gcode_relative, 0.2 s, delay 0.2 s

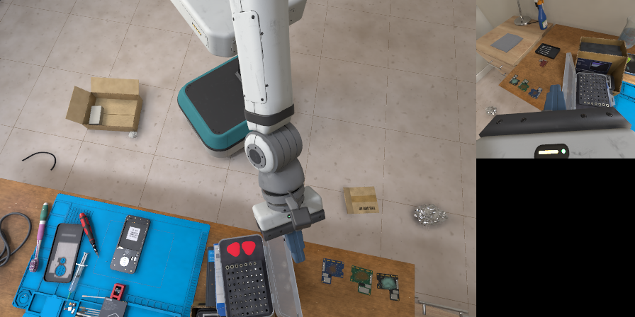R 306 724 987, 19 76 -63, 97 -24 0, 0. Camera 389 642 1514, -17 -25 -95, -83 55 1

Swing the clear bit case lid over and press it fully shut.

G91 G1 X25.9 Y-6.3 Z2.4 A0.0 B0.0 C-1.5 S0.0
